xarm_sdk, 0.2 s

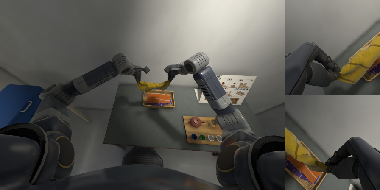R 539 -152 419, 0 0 -100, 97 25 0, 0, tips 13 40 125, 24 48 125, 5 49 126, -10 43 56, -22 42 51. L 541 53 402, -1 -7 -100, -97 23 -1, 0, tips 15 -38 125, 23 -47 125, 6 -47 126, -10 -43 56, -22 -41 51. Base. Head 3 56. Camera 103 3 871, 56 3 -83, 5 -100 0
right.set_servo_cartesian([538.6, -152.2, 419.2, 179.9, 0.0, 104.2])
right.set_gripper_position(0)
right.move_thumb(13.3, 40.3, 125.4)
right.move_index(23.6, 47.7, 124.7)
right.move_middle(5.2, 49.5, 126.2)
right.move_ring(-10.2, 43.1, 56.1)
right.move_little(-21.9, 41.7, 51.1)
left.set_servo_cartesian([540.7, 52.7, 402.4, -179.5, -4.2, -103.4])
left.set_gripper_position(0)
left.move_thumb(14.7, -37.7, 125.0)
left.move_index(23.2, -47.2, 124.7)
left.move_middle(6.4, -47.4, 125.6)
left.move_ring(-10.0, -43.0, 55.9)
left.move_little(-21.7, -41.5, 51.0)
base.move(0.0, 0.0, 0.0)
head.move(2.9, 55.9)

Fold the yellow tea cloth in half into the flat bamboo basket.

right.set_servo_cartesian([538.6, -152.1, 419.3, 179.8, 0.1, 104.2])
right.move_thumb(17.6, 66.2, 115.1)
right.move_index(20.8, 39.8, 120.9)
right.move_middle(5.1, 37.1, 119.2)
right.move_ring(-10.7, 42.7, 55.6)
right.move_little(-21.1, 40.8, 51.7)
left.set_servo_cartesian([539.4, 48.9, 388.2, -178.5, -9.8, -100.9])
left.move_thumb(17.4, -62.7, 114.6)
left.move_index(19.6, -36.8, 120.3)
left.move_middle(4.7, -36.3, 119.0)
left.move_ring(-10.2, -43.3, 55.7)
left.move_little(-21.3, -41.2, 51.2)
